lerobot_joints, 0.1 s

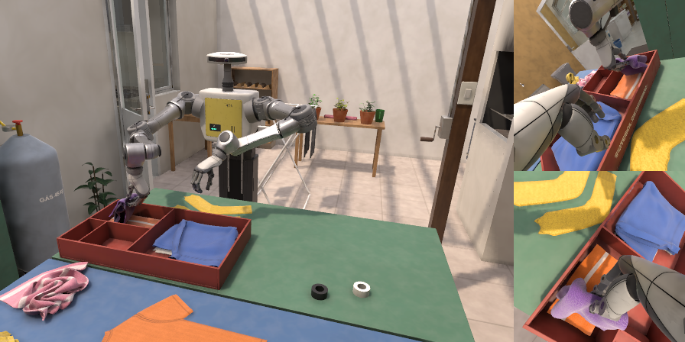R joints 70 26 -57 63 68 -95 -45, 744 -171 934, 2 -64 -77, -2 77 -64, 6, tips 15 32 136, 26 53 135, 8 55 136, -12 52 131. L joints 80 62 -96 123 34 -44 75, 624 108 988, 9 -5 -100, -85 52 -10, 34, tips 14 -26 134, 25 -76 135, 7 -76 135, -12 -77 132. Torso joints 752. Base. Camera 1933 759 1595, -90 -28 -34, -30 95 2
{"right_j1.pos": 70.2, "right_j2.pos": 25.6, "right_j3.pos": -57.2, "right_j4.pos": 62.9, "right_j5.pos": 67.9, "right_j6.pos": -94.9, "right_j7.pos": -45.2, "right_grip.pos": 5, "right_thumb_x.pos": 15.4, "right_thumb_y.pos": 32.1, "right_thumb_z.pos": 135.6, "right_index_x.pos": 25.7, "right_index_y.pos": 52.8, "right_index_z.pos": 135.3, "right_middle_x.pos": 8.5, "right_middle_y.pos": 54.9, "right_middle_z.pos": 136.4, "right_ring_x.pos": -11.8, "right_ring_y.pos": 52.0, "right_ring_z.pos": 131.4, "left_j1.pos": 80.1, "left_j2.pos": 61.9, "left_j3.pos": -96.2, "left_j4.pos": 123.3, "left_j5.pos": 34.0, "left_j6.pos": -44.1, "left_j7.pos": 75.0, "left_grip.pos": 33, "left_thumb_x.pos": 14.5, "left_thumb_y.pos": -25.7, "left_thumb_z.pos": 134.0, "left_index_x.pos": 24.7, "left_index_y.pos": -76.0, "left_index_z.pos": 135.3, "left_middle_x.pos": 6.6, "left_middle_y.pos": -76.2, "left_middle_z.pos": 135.4, "left_ring_x.pos": -11.8, "left_ring_y.pos": -76.8, "left_ring_z.pos": 131.7, "t1.pos": 751.9, "forward.pos": 0.0, "left.pos": 0.0, "turn_left.pos": 0.0}

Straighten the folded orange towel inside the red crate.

{"right_j1.pos": 69.6, "right_j2.pos": 24.9, "right_j3.pos": -57.3, "right_j4.pos": 63.0, "right_j5.pos": 67.3, "right_j6.pos": -93.9, "right_j7.pos": -44.6, "right_grip.pos": 0, "right_thumb_x.pos": 21.4, "right_thumb_y.pos": 74.4, "right_thumb_z.pos": 117.5, "right_index_x.pos": 19.1, "right_index_y.pos": 32.6, "right_index_z.pos": 125.6, "right_middle_x.pos": 5.2, "right_middle_y.pos": 41.3, "right_middle_z.pos": 129.5, "right_ring_x.pos": -11.7, "right_ring_y.pos": 51.1, "right_ring_z.pos": 131.1, "left_j1.pos": 80.1, "left_j2.pos": 61.9, "left_j3.pos": -96.2, "left_j4.pos": 123.3, "left_j5.pos": 34.0, "left_j6.pos": -44.1, "left_j7.pos": 75.0, "left_grip.pos": 33, "left_thumb_x.pos": 14.8, "left_thumb_y.pos": -25.9, "left_thumb_z.pos": 134.1, "left_index_x.pos": 24.7, "left_index_y.pos": -75.9, "left_index_z.pos": 135.3, "left_middle_x.pos": 6.6, "left_middle_y.pos": -75.6, "left_middle_z.pos": 135.3, "left_ring_x.pos": -11.8, "left_ring_y.pos": -76.2, "left_ring_z.pos": 131.6, "t1.pos": 751.9, "forward.pos": 0.0, "left.pos": -0.2, "turn_left.pos": 0.0}
